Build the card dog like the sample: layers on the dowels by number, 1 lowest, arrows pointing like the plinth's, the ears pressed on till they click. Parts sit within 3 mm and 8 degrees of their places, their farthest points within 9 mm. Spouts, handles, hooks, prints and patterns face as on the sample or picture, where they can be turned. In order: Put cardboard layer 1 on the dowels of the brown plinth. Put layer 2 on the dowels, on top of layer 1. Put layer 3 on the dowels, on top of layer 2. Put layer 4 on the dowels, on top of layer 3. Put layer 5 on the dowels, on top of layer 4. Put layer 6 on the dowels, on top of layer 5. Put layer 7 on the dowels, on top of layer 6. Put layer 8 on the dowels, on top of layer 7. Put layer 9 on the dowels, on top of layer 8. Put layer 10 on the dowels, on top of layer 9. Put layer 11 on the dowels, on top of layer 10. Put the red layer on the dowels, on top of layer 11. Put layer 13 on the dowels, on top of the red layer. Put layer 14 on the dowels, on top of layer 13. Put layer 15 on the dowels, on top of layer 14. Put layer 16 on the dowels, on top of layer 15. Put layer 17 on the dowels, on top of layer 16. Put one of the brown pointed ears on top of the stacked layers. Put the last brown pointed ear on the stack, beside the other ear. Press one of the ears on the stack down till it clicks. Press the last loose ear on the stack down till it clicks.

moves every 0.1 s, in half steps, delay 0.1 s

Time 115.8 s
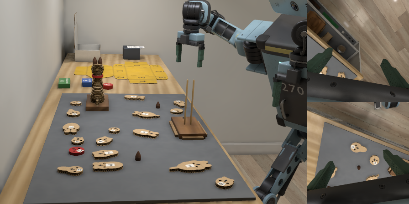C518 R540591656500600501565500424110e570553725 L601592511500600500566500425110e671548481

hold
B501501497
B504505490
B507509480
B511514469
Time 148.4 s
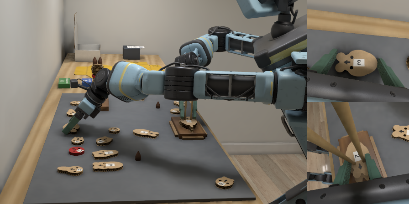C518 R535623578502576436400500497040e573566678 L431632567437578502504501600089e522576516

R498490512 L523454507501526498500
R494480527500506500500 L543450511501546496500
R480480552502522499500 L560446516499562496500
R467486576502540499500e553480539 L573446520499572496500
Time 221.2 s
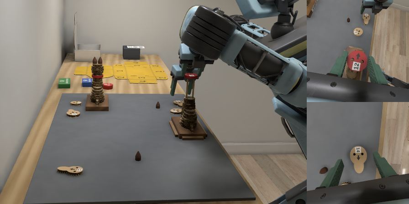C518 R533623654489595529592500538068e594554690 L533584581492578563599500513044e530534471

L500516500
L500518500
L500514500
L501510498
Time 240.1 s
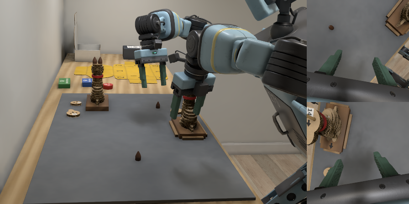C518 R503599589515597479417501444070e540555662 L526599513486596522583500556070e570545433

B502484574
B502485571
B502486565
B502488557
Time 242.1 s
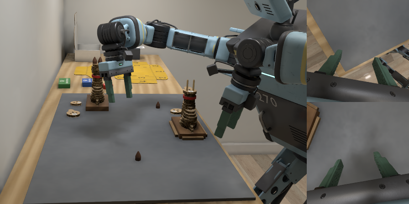C518 R473605566517598486433501426070e505559639 L548599486478596515555500584070e620545429

R395530585508528507500
R394530587510528509500
R398532588512530510500
R404534590512530510500
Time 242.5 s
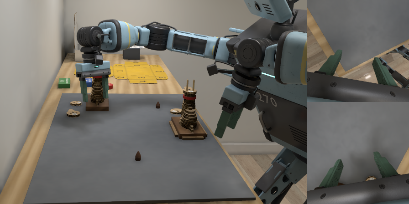C518 R451611585509599489419501442070e505562640 L548599486478596515555500584070e620545429

R413534587514528508500
R426534578516524509500
R451534552513516506500
R476532524505510504500
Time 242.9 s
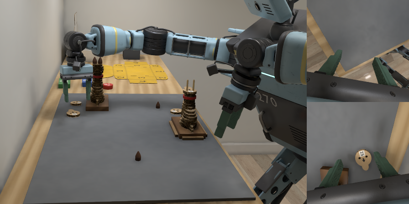C518 R432619604502600498408501460070e503565633 L548599486478596515555500584070e620545429

R490520505
R498506501501500502500
hold
hold
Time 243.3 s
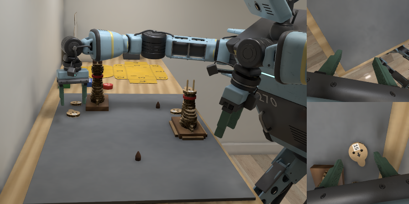C518 R429623608501600500407501464070e502567630 L548599486478596515555500584070e620545429

R499516498
R498532499
R498540499
R498536499
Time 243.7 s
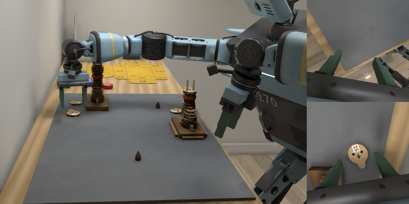C518 R429627608500600501407500464070e502569630 L548599486478596515555500584070e620545429

R500530500
R500520500
R500512500
hold
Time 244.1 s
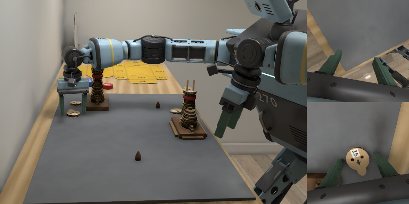C518 R429633608500600501407500464070e502572629 L548599486478596515555500584070e620545429

hold
R500498500500500500469
hold
hold
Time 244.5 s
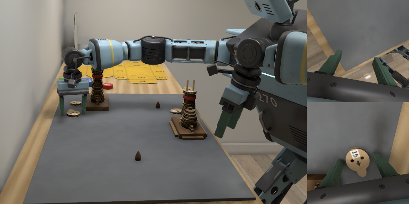C518 R429634608500600501407500464062e502572629 L548599486478596515555500584070e620545429

hold
hold
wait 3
R500486500
R504472495498502499500
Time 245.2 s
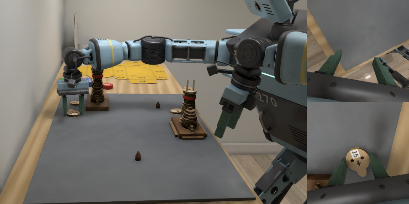C518 R429633608500600501407500464048e502572629 L548599486478596515555500584070e620545429

R518456480496508499500
R534446462492516498500e507466540
R550434446487522496500e508460544
R561430435485528495500
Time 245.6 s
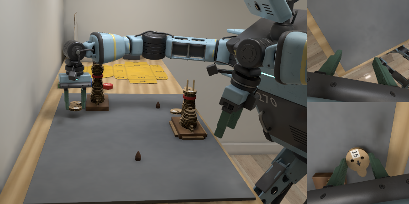C518 R432625603501600497405500470048e503567634 L548599486478596515555499584070e620545429

R569426431483530495500
R573428432480532496500
R571432436478532497500
R566438440480528498500
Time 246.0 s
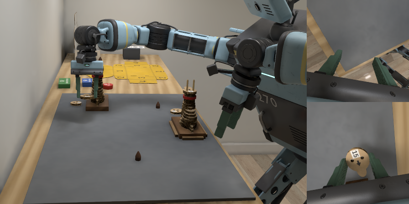C518 R446609589501599485400500491048e506560645 L548599486478596515555499584070e620545429

R549454456486518498500
R530474471494508498500
R512488487
hold
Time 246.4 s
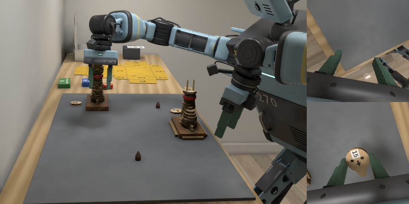C518 R457599579499597475400500506048e509558650 L548599486478596515555499584070e620545429

hold
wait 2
R500500500
B499498502
B496495505
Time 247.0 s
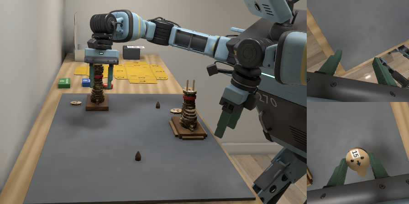C518 R458599579499597475400500506048e509558650 L548599486478596515555500584070e620545429

B493491508
B491486512
B488482515
B486479519
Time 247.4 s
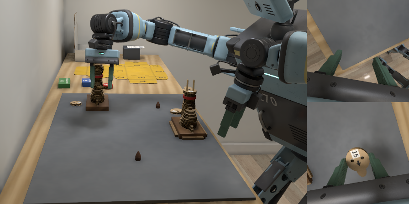C518 R458599579499597475400500504048e507558651 L551599488478596514553499585070e624545434

B484476521
B482473524
B480470527
B478468529
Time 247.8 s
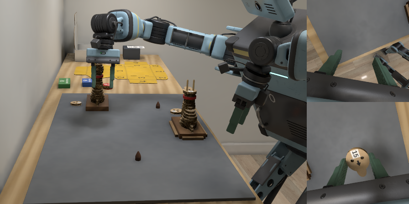C518 R459599581501597475400500497048e504558656 L558599496477596513547499588070e634545446

B477466531
B476464532
B475462533
B474461534
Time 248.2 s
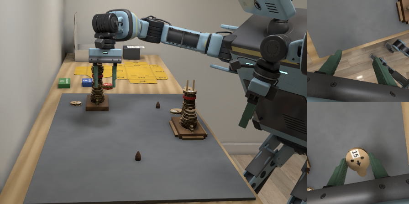C518 R461599582503597475401500488048e499558661 L567599507476596511539499592070e647545464

B474461535
B474461535
B474461535
B475462534
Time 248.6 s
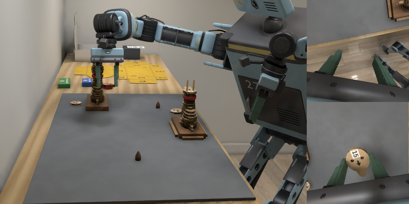C518 R463599585506597476403500478048e492558667 L576599521475596508529500596070e661545487

B475463533
B476464532
B477466531
B479468529
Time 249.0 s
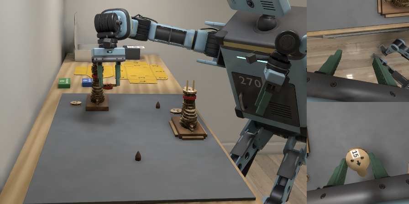C518 R465599588508597476405500468048e485558672 L583599536474596506519500598070e671545510

B481471526
B482474523
B484477521
B486480518
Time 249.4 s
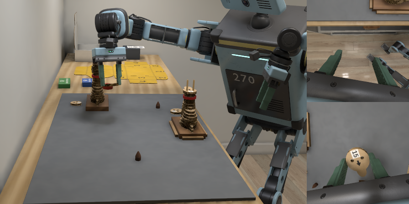C518 R466599590510597477408500460048e479558676 L588599547474596503511500599070e678545529

B489484515
B492488511
B494491508
B497495504
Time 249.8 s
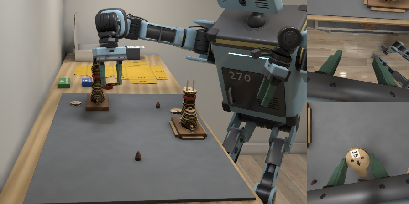C518 R466599591511597478410500456048e476558677 L591599554474596502507500600070e681545540

hold
hold
hold
hold
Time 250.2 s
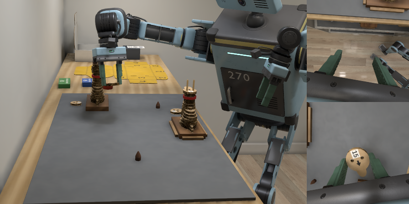C518 R466599591511597478410500455048e475558678 L591599555474596502506500600070e681545542

hold
R513494500 L488502513499502502500
R528486496502502501500 L472506531500504506500
R550480494506508502500 L449516558502510515500
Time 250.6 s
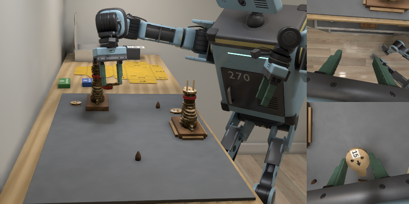C518 R467599591511597478410500455048e475558678 L590599556473596502506500600070e680545542

R571478492507514504500 L430524579503516524503e447504490
R595474489511518505500 L417528594504520528500e433510488
R610472489515522505500 L411530601505522531500e422514489
R616470489515526505500 L411532603507522531500
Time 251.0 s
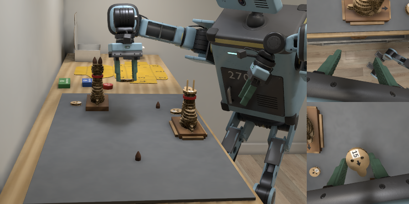C518 R482594589507598482407500464048e476553674 L576604572460591507517500599073e669546539

R616468489516526503500 L411530603509522532500
R614468488516526503500e534456437 L410528605511524533500
R608470489514526502500e539452439 L412528605511524533500
R590476492512522502500 L412528605513522533500
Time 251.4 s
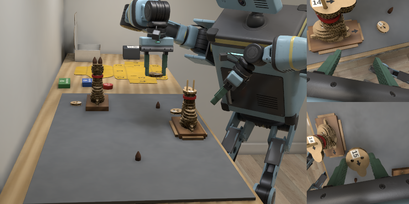C518 R507587587501600493402500483048e482545662 L556610594442579520533500594073e649553538

R571486494509516498500 L413528603514520531500e409586517
R548498494504510499500 L419530595515520527500e420588524
R531506495502506499500 L430532581512516522500e431582529
R516508496 L450532554508510515500
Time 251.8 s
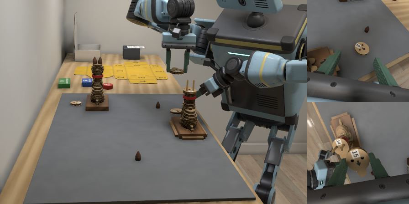C518 R523584585499600500400499495048e489539653 L538617616432563537548500588073e629570542

L471528527
R500500500 L487518509
L496506501499500502500
hold
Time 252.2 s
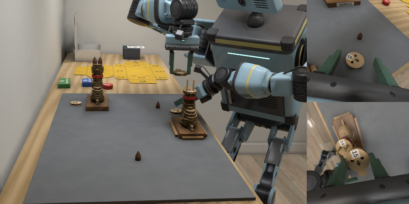C518 R525585584500600501400500497048e489539651 L531623624430557543552500586073e622580546

hold
R514502494 L500500500
R531504488
R538506486 L500500500
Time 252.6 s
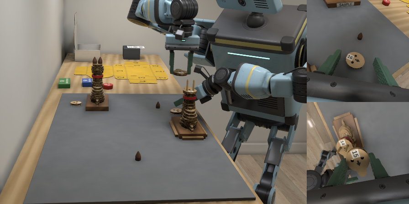C518 R526585584500600500400500496048e490539651 L530623624429556543552500585073e623580546

R534506485
R524506489500502500500
R517506493
R507508498
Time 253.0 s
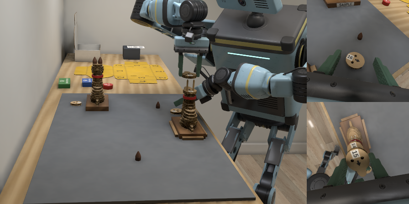C518 R533586581500600501400500497048e493538646 L530623624429556543552500586073e622581546

R502512501
R500514500
R500514500
R500510500
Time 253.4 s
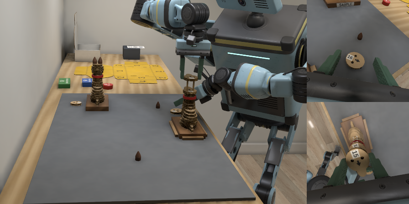C518 R534588581500600501400500497048e493539645 L530623624429556543552500586073e622581546

hold
hold
hold
R500514500 L493514502
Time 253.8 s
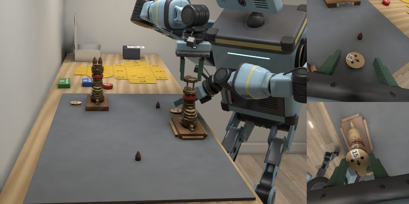C518 R534589581500600500400500497048e493540645 L531623624429556543552500586073e622581546

R500526500 L486530506
R499536502 L483536509
R499536502 L485534508
R500532500 L488528507e488518511
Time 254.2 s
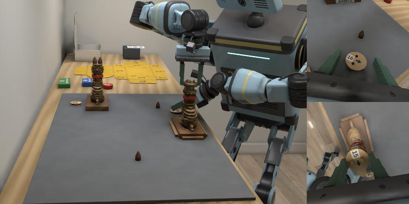C518 R534594581500600500400500497048e492542645 L528629625429556543552500585073e620585547

R499524502 L492520506e491510508
R499514502
L499502502
L500500500
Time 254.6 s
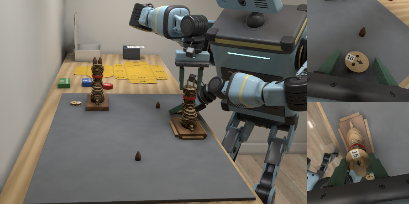C518 R534597581500600500400500497048e491544644 L526632626429557543552501585073e619588549

L500500500500500500469
hold
hold
hold
hold
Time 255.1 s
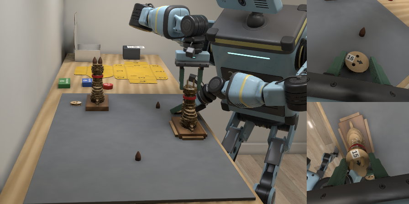C518 R534597581500600500400500497048e491544644 L526632626429557543552501585051e619588549

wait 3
R500502500500500500519
R499498502
R499482504
R493466510 L500498500
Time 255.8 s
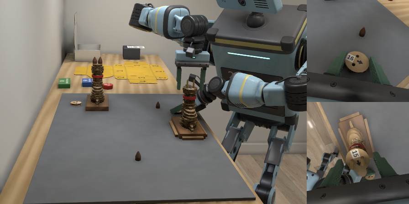C518 R534597581500600500400500497067e491544645 L526632626429557543552501585051e619588549

R469464533e484480539 L500484500
R439474551500502500500 L499464496500498500500
R404490548489506501500 L500434485500488500500
R381508535479508500503 L503410470500474500500e512468487
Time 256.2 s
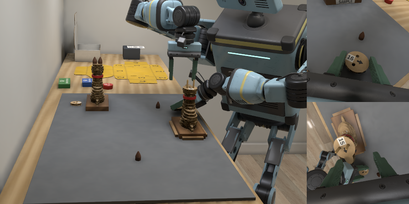C518 R525591588500600499400500498067e488541653 L526627625429556541550501586051e619585549

R374528523471510500500 L504392451499462502500e515458484
R384542517468510501500 L507382435499452502500e512448487
R412536513477508501500 L510384419500444500500e512440489
R445520510487504502500 L511392407500440500500e513432491
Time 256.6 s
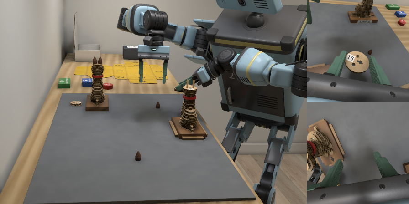C518 R499597594499598478400500506070e477550676 L528603614419556518522501598051e622577546

R474510505 L515408394500440500500e519436491
L516426384500440500500e524448490
L514452389500448500500e523464492
L511476407501460498500e518478495
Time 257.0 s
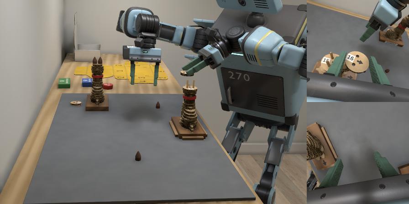C518 R494599595498597475400500506070e475553682 L531584591419556482479500598051e626564544

L507500435501474498500e514496494
L505514464500486500500
L503510484498494499500
L501504496
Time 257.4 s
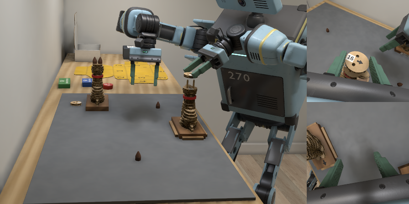C518 R494599595498597475400499506070e475553682 L533584578423556469462500593051e629562542

hold
hold
L500508500
L500516500
L500518500
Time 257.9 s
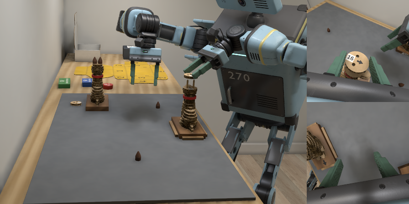C518 R494599595498597475400499506070e475553682 L533585578424557468462501593051e629562542

L500514500
L500508500
hold
hold
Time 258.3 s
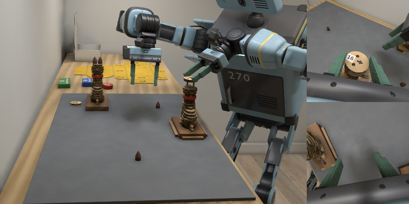C518 R494599595498597475400499506070e475553682 L533587578424556468462501593051e629564542

hold
L500518500
L500532500
R500500500 L500536500
L500530500
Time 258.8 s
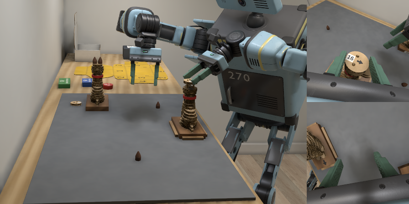C518 R494599595498597475400499506070e475553682 L533590578424556468462501593051e629566542

L500520500
hold
hold
L500504500501498498519e498494501
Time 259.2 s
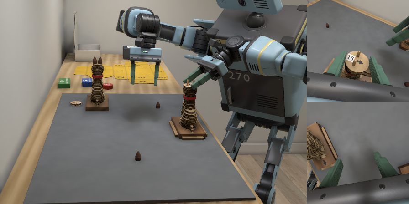C518 R494599595498597475400499506070e475553682 L533594578424556468462501593051e629568542

R496500501 L502500501e500490500
R484502506500498500500 L511492505
R465504512500494500500 L522486509502502501500
R435506516500484500500 L542484506504508495500
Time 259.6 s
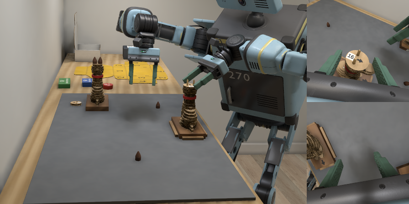C518 R492599595498597475400499505070e475553683 L534593579424557468462501592070e629567542

R405512517498474499500 L557488496504516487500
R388516519498466499500 L562510473505526476500
R383518521500464500492e499516518 L559538449507536471500e607502476
R384518526500462500500e499512510 L547558428508538473500
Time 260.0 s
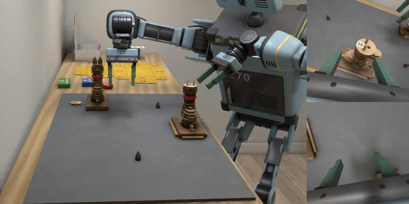C518 R471602600504597474401500485070e474558689 L546593576428567481476501597070e642565538

R386518532498462499500e498510499 L535568419505534476500
R387520541499460502500 L522572419503528478500
R391522551499460502500 L514566427500524479500
R399524559499460502500 L512548445498518485500
